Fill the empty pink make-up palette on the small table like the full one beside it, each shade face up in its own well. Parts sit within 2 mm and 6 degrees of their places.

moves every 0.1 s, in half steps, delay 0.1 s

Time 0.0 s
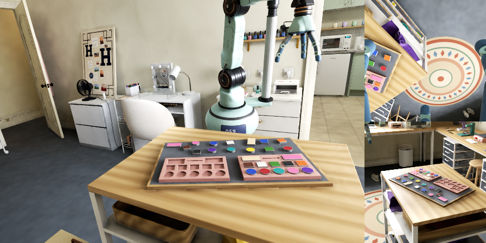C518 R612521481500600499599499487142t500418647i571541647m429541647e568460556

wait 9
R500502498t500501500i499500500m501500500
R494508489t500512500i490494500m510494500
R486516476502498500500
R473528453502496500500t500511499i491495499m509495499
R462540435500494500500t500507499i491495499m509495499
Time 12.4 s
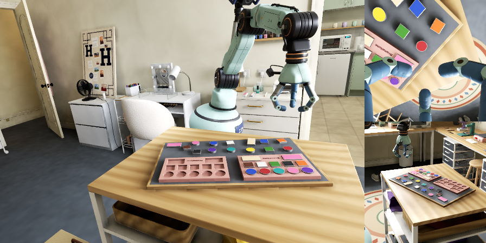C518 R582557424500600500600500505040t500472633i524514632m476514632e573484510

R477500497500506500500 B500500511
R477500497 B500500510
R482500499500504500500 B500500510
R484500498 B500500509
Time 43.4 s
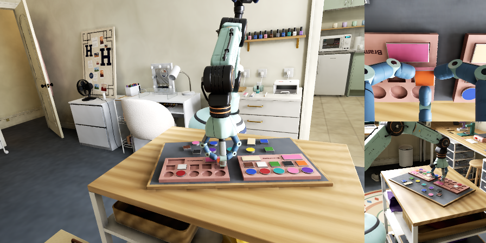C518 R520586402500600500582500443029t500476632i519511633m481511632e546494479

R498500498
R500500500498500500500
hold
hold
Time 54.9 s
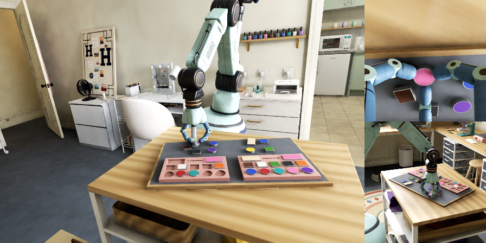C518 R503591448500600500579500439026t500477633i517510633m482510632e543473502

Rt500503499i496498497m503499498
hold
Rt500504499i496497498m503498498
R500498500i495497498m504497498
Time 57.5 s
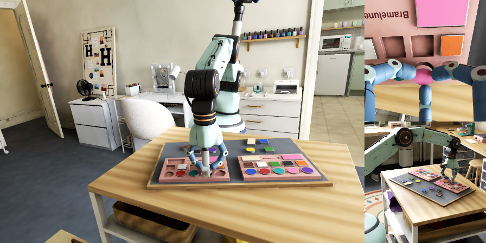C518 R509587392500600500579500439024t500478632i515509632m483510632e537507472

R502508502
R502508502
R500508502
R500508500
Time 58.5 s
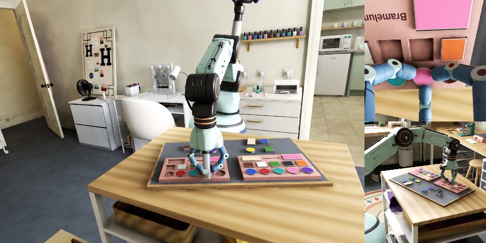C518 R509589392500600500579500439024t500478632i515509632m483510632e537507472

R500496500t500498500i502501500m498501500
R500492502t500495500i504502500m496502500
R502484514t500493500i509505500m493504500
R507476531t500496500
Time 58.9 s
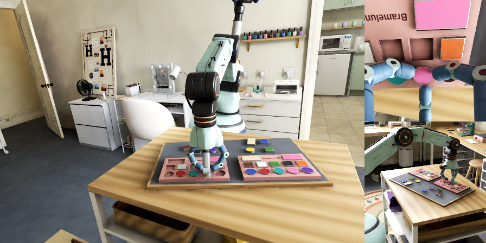C518 R509588392500600500579500439029t500475633i517510632m481511632e538507472

R515478559
R520488582
R522500594i501500500
R522506598
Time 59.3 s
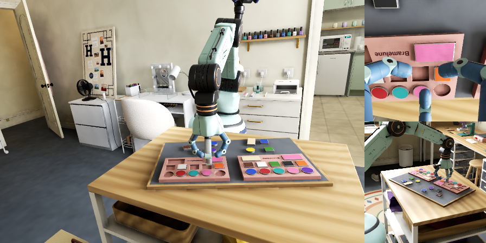C518 R512585406500600499579500439040t500472633i524514633m476514632e542493481

R522510598
R521512592
R516512568
R508508541
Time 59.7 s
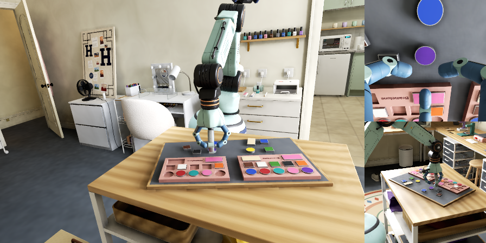C518 R516587427500600499579500439040t500472633i524514633m476514632e547479493

R503506520
hold
R500500500
hold
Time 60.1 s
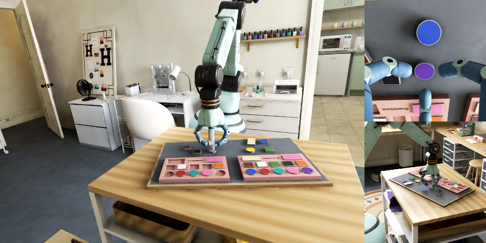C518 R517588430500600499579500439040t500472633i524514633m476514632e549477496

R500502500
R500510500
R500516500
R500516500
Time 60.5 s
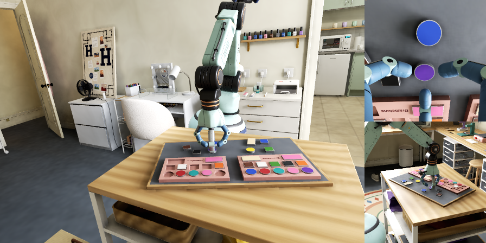C518 R517589430500600500579500439040t500472633i524514633m476514632e548477495

R500512500
R500508500
hold
hold
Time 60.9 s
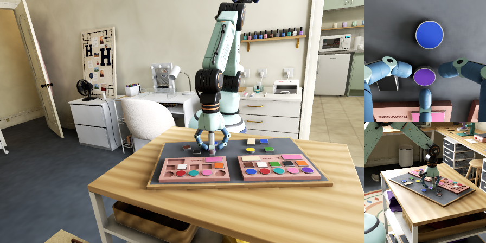C518 R517591430500600500579500439040t500472633i524514633m476514632e548478494

hold
Rt500505500i496497500m509495500
hold
Rt500505500i496498500m504498500
Rt500503500i495498500m503498500
Rt500503500i495498500m502499500
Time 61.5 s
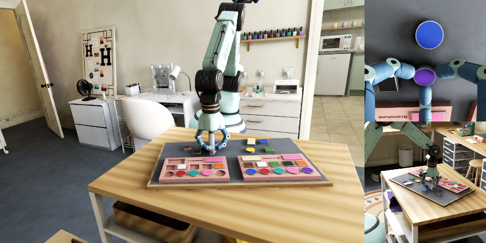C518 R517591430500600500579500439029t500477633i521511633m483510632e548478494

Rt500503500i496498500
Rt500499499i499499499m501499499
Rt500501498i496498497m504498497
Rt500502498i495497496m505497497
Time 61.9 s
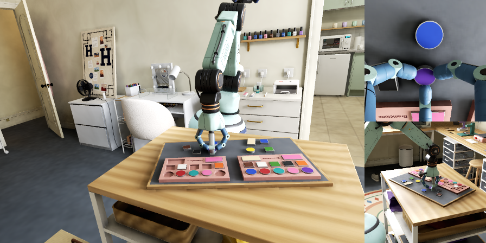C518 R517591430500600500579500439025t500478632i517510632m484509632e548478494

Rt500503499
R500496500t500504499i496497498
R500488500i495497498m505497498
R501478492i496497498
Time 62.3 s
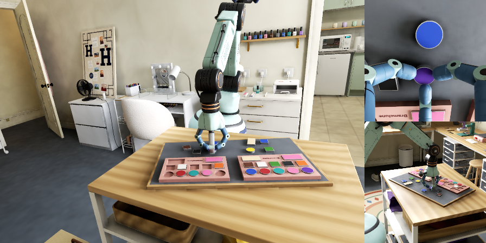C518 R517591430500600500579500439024t500478632i517510632m484509632e548478494

R501472478
R501474453
R499480425
R501488407
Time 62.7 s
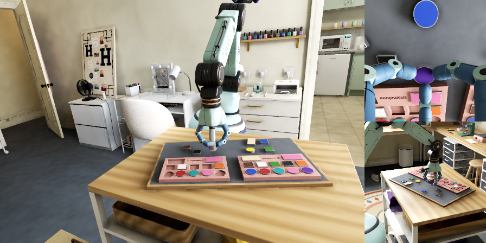C518 R517585423500600500579500439024t500478633i517510632m484509632e548479493

R502498401
R501506399t500504497i494497496m505496496
R502512401t500505497i494496496m506496496
R500512417i493496496m506495495
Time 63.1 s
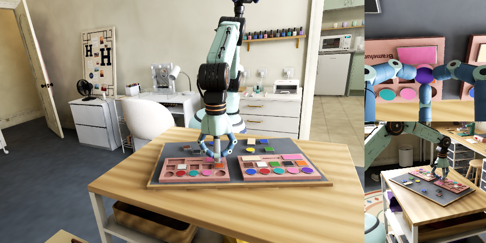C518 R518585402500600500579500439024t500478632i517510632m484509632e545492481

R500510443
R499504468
Ri495497497m506496496
R500500498t500504498i496497498m504497497
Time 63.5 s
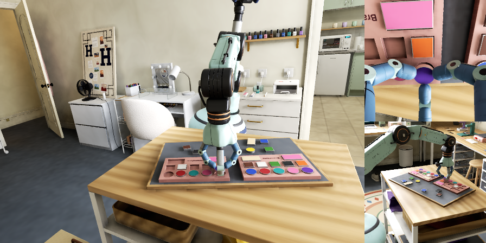C518 R518586391500600500579500439024t500478632i517510632m484509632e542505472

hold
hold
R500502500
R500504500
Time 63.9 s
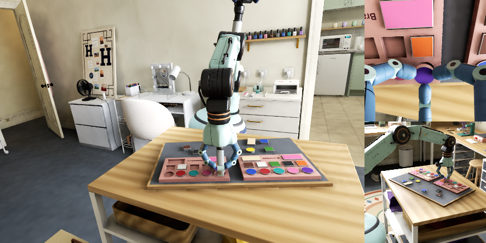C518 R518587391500600500579500439024t500478632i517510633m484509632e542505472

R500508500
R500508498
R500508498
R500508500
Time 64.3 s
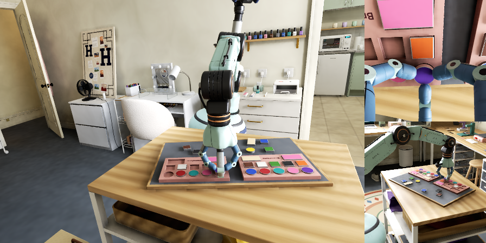C518 R518588391500600500579500439024t500478632i517510633m484509632e542506472

R500506502
hold
R500500500
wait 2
Rt500502499i498498499m502498499
Rt500500499i499500500m501500500
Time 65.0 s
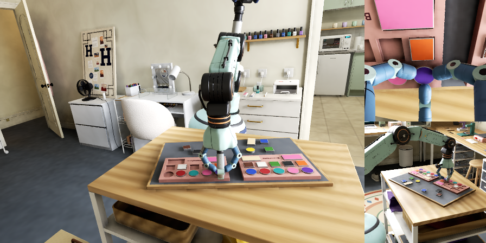C518 R518589391500600500579500439024t500478633i517510633m484509632e542506472

R500496500t500498500i502501500m498501500
R502492502t500495500i504502500m496502500
R509482507500504500500t500493501i507504500m492505500
R523476517500508500500t500496500
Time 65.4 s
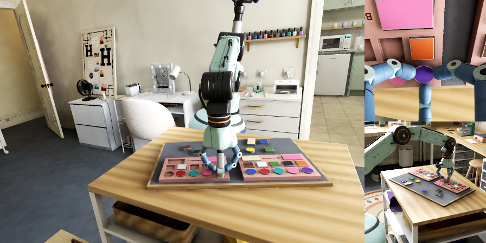C518 R518588391500600500579500439029t500475632i519511633m482510632e543504473

R545478532500514500500
R565486545500520500500
R576492552500524500500
R577496555500524500500
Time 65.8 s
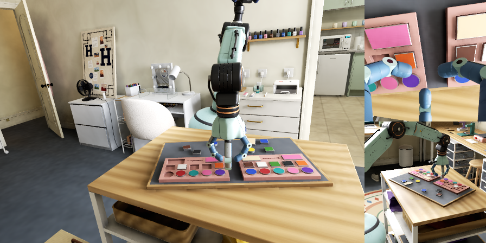C518 R527584397500600499573500431039t500472632i524513633m476514632e549496478

R577502555500524500500
R577504554502524500500
R579506555502526500500
R577510554500526500500
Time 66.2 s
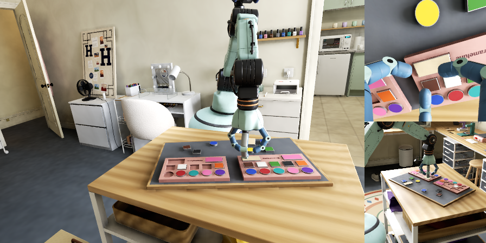C518 R544584409499600499559499419040t500472632i524514633m476514633e559484487

R577512554500524498500
R570512548502522498500
R550510535502516500500
R531506522500510500500
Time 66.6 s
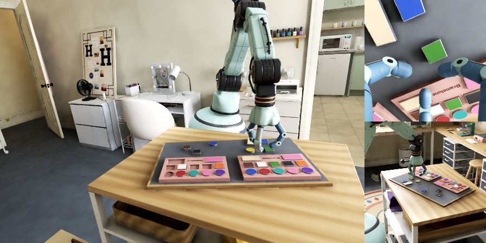C518 R560587421500600499543499410040t500472632i524514633m476514633e567478495

R516504512
hold
hold
hold
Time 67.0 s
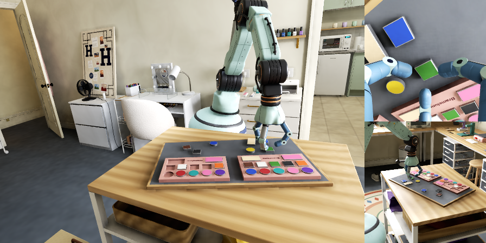C518 R564588424499600499539499408040t500472632i524514633m476514633e569477497

R500508500
R500518500
R500518500
R500512500
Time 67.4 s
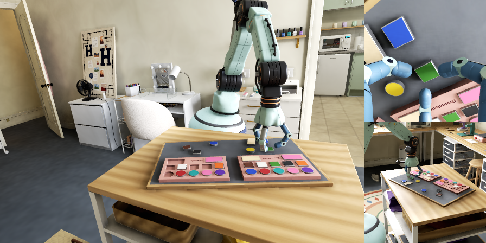C518 R564590424500600499539499408040t500472632i524514633m476514633e569478496

R500506500
hold
hold
Rt500506500i495498500m504498500
hold
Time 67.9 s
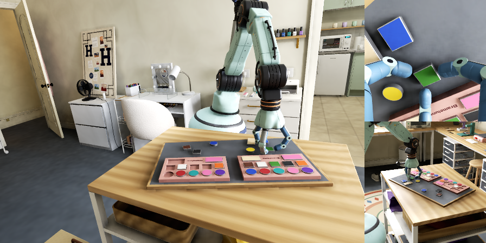C518 R564591424500600499539499408040t500472632i524514633m476514633e569478495

Ri495497500m504498500
Rt500503500i497498500m504498500
Rt500499500i498499499m502499499
Rt500501498i496497497m504497497
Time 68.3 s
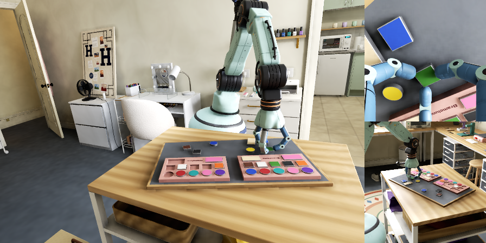C518 R564591424500600499539499408030t500477633i520512633m480512633e569478495

hold
R500494500t500504498i495497498m504497498
R498484500
R487474496
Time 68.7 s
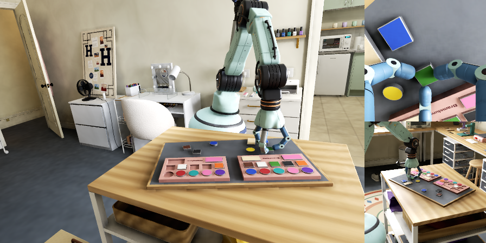C518 R564590424500600499539499408029t500476632i518511632m480511632e569478496

R471472492i496497498
R447476483
R426480474502498500500
R413490470
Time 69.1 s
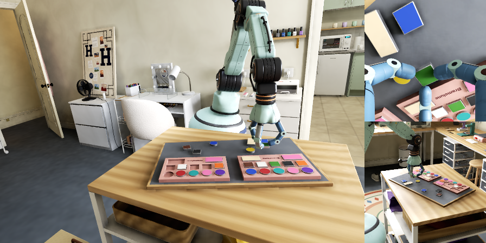C518 R558585422500600499539499408029t500477632i518511633m480511632e566477496

R409498469
R407500469
R407500471i496496497m505496497
R407500471498498500500
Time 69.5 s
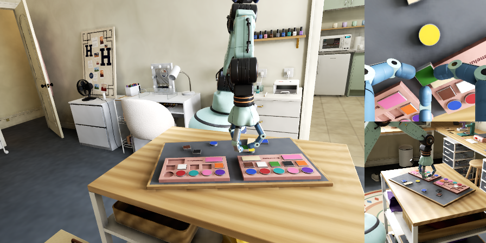C518 R538584415500600500540500408029t500477632i518511633m480511632e557481490

R409502469
R409504469500498502500
R409506471500498502500
R411508473
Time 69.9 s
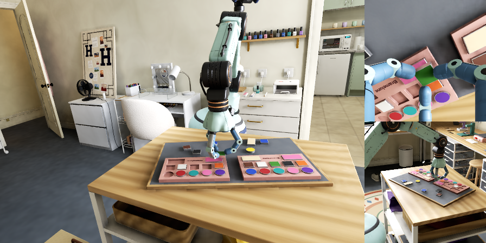C518 R518584408500600500541500409029t500477632i519510633m481511632e546488484

R417510474
R438510479
R462508487i496498498m504496498
R481504495
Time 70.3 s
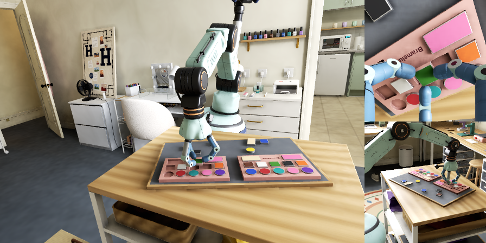C518 R501586403500600500542500409029t500477632i519510633m480511632e536498478

R496502499
hold
hold
R500500500500498500500
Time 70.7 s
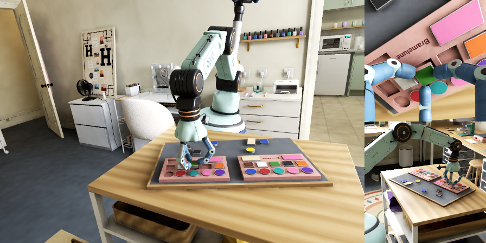C518 R499587402500600500541500409029t500477632i519510633m480511633e534500478

R500504500
R502508500500498500500
R502508500m504495497
R500508500
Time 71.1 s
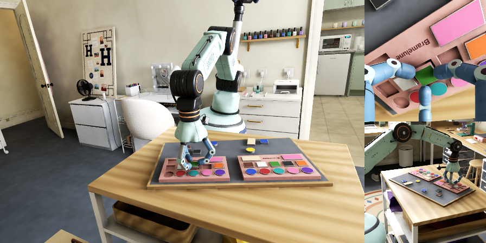C518 R499587402500600500543500410029t500477632i519510633m480511633e534500477

R500508500
R500506500
hold
R500502500
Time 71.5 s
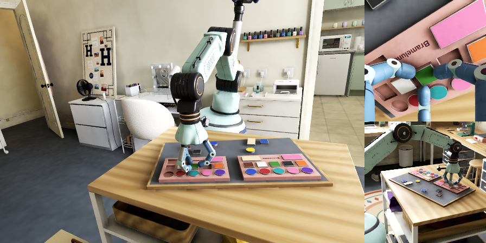C518 R499589402500600500543500410029t500477632i519510633m480510633e534500477

hold
hold
Rt500503498i497498498m504498498
R500500500500498500500t500501499i499499499m501499499
